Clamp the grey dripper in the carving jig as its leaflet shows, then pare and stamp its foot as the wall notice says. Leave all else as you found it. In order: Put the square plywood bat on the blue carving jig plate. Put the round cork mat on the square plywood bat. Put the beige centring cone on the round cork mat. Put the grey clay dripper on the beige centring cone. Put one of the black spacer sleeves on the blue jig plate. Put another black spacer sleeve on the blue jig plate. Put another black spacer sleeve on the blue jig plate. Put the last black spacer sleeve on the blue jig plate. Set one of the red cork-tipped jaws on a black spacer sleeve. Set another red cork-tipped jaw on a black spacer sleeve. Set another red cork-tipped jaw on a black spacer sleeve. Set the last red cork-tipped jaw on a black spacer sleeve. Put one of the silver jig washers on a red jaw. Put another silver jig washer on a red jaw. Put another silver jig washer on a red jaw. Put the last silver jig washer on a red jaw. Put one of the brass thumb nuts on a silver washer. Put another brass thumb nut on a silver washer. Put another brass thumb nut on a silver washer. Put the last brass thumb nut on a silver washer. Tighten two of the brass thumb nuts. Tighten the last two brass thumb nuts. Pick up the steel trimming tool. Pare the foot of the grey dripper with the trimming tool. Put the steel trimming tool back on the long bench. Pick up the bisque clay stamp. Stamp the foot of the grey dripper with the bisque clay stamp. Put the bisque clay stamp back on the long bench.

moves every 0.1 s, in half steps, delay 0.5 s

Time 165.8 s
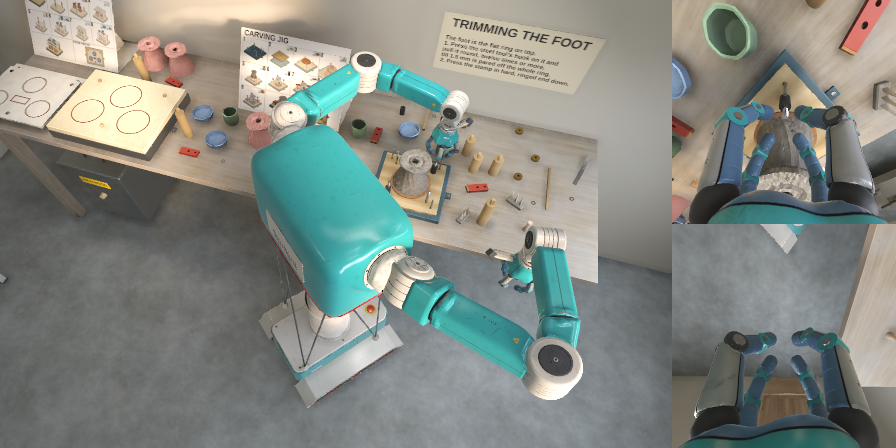C559 R618768367500600500589500546027t500480623i521500623m500520623r480500623e599710297 L587780489500600500595500469035t500524623i524500623m500476623r476500623e521723521

L386498548498522500500
L386498550500522502500
L386496550500522502500
L388496551500522502500
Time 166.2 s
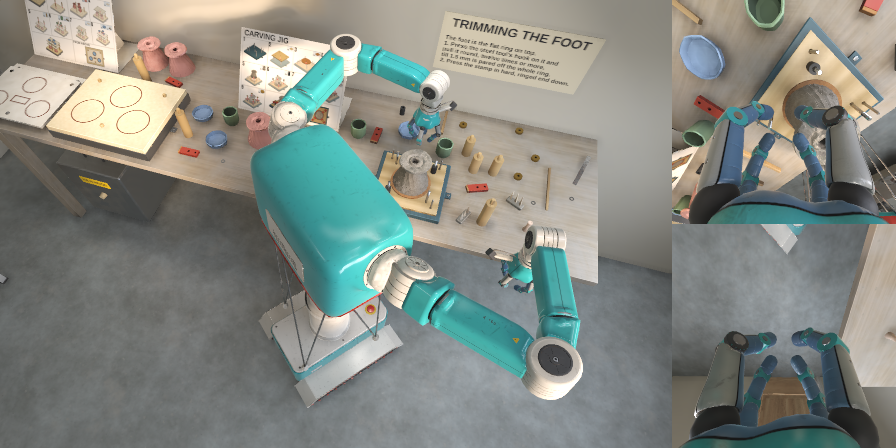C559 R617768367500600500589500546027t500480623i521500623m500520623r480500623e599710297 L568771498500600500591500458035t500524623i524500623m500476623r476500623e504718533

L388496551500522502500
L386498550500522502500
L386496550500522500500
L386496550500522500500
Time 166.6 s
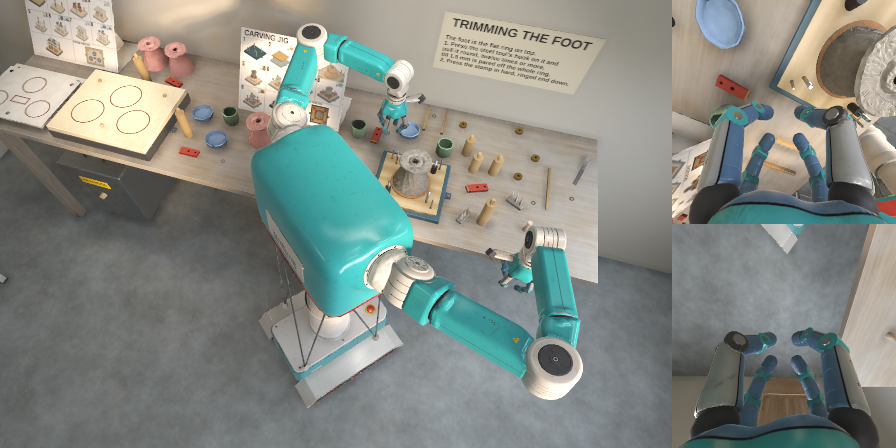C559 R617768367500600500589500546027t500480623i521500623m500520623r480500623e599710297 L544771509501600500582499443035t500524623i524500623m500476623r476500623e478715542

L386496550500522500500
L386498550500522502500
L386500550500522502500e415450424
L392514548500522500500
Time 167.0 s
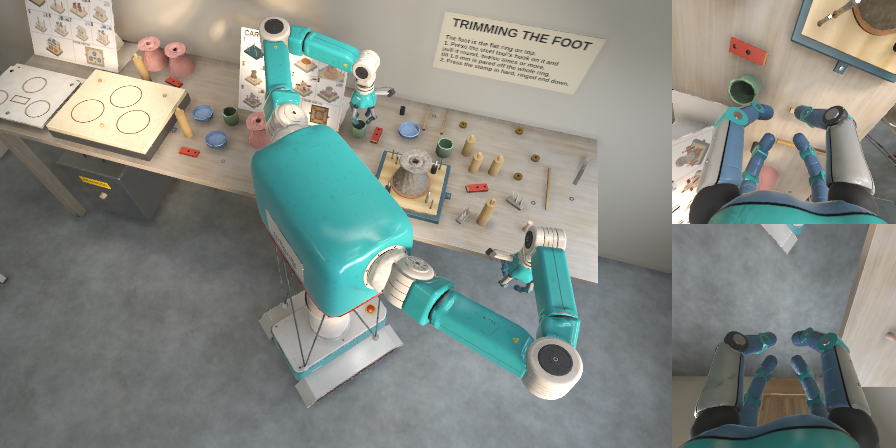C559 R617768367500600500589500546027t500480623i521500623m500520623r480500623e599710297 L517771521500600500570500429035t500524623i524500623m500476623r476500623e443706538

L404532542500520500500
L429558530502514502500
L455576520502510502500
L478586510
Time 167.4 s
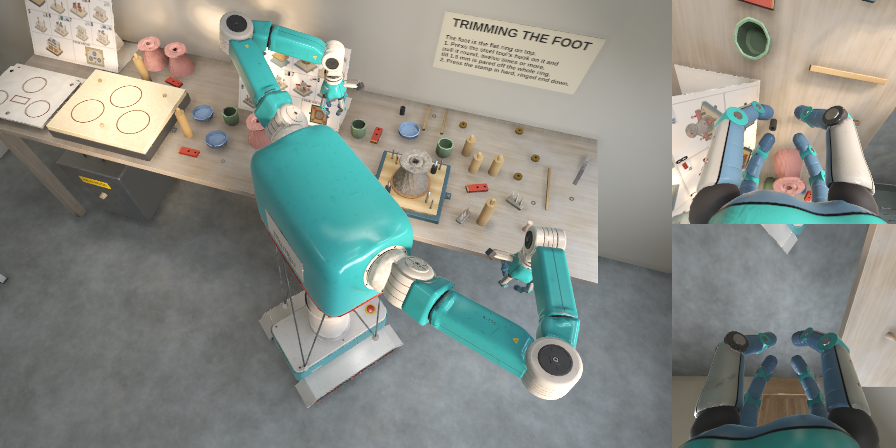C559 R617768367500600500589500546027t500480623i521500623m500520623r480500623e599710297 L495771531500600500560499420035t500524623i524500623m500476623r476500623e426697527

L491584504500502500500
L498570500
L500552498
L500528498
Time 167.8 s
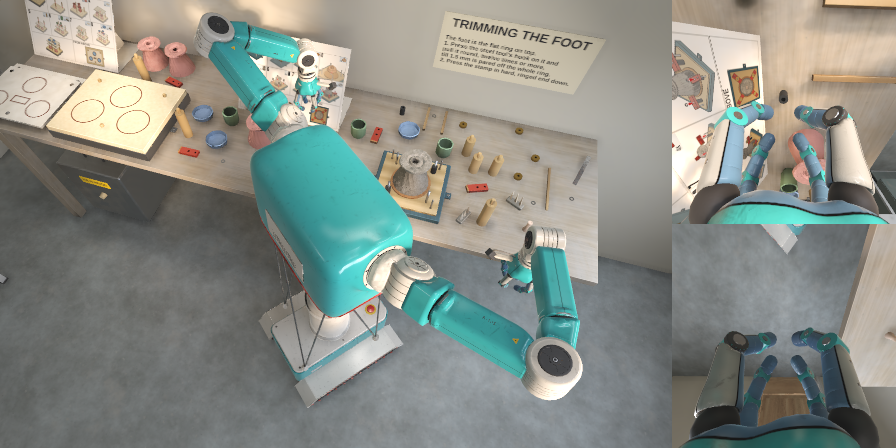C559 R617768367500600500589500546027t500480623i521500623m500520623r480500623e599710297 L475781540500600500548500412035t500524623i524500623m500476623r476500623e417691517

hold
hold
hold
hold
